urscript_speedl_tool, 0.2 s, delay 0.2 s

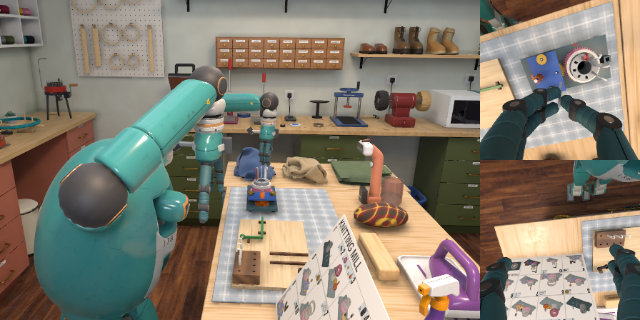R -59 322 741, 0 100 0, 9 0 100, 126, tips 0 -75 146, 12 74 147, -12 74 147. L 109 469 1460, -1 100 -2, 35 2 94, 0, tips 0 9 146, 12 -7 147, -12 -8 146. Base. Camera 1540, 0 30 95, 100 -1 0

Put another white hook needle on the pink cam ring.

speedl(in_tool([0.000, 0.000, 0.000, 0.00, 0.00, 0.00]), a=5) # right
rq_move(0) # right
set_thumb([0.000, 0.000, 0.000]) # right
set_index([0.000, 0.000, 0.000]) # right
set_middle([0.000, 0.000, 0.000]) # right
speedl(in_tool([-0.009, 0.071, 0.045, 0.02, -0.01, -0.37]), a=5) # left
rq_move(255) # left
set_thumb([0.000, 0.000, 0.000]) # left
set_index([0.000, 0.000, 0.000]) # left
set_middle([0.000, 0.000, 0.000]) # left
set_base([0.000, 0.000, 0.00])
